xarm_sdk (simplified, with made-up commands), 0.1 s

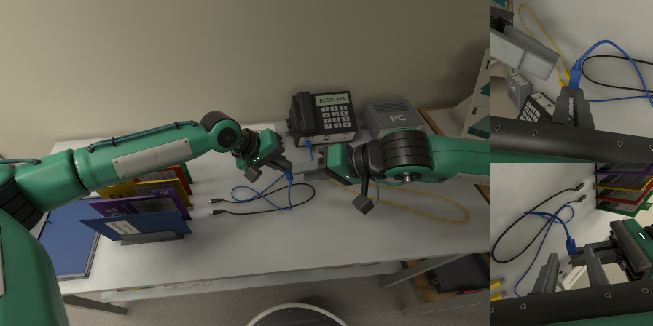R 484 -7 166, 33 67 -66, 0 70 71, 36. L 524 26 144, 0 -71 -71, 0 71 -71, 7. Base. Camera 178 134 643, 59 -1 -80, -8 -100 -5
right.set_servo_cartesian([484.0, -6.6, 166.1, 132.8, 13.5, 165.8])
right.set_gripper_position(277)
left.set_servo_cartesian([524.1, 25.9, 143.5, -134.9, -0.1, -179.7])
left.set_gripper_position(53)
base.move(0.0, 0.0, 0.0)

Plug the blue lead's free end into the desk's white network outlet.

right.set_servo_cartesian([484.0, -6.6, 166.2, 132.8, 13.5, 165.8])
left.set_servo_cartesian([523.6, 27.2, 142.0, -134.9, -0.1, -179.7])
left.set_gripper_position(0)
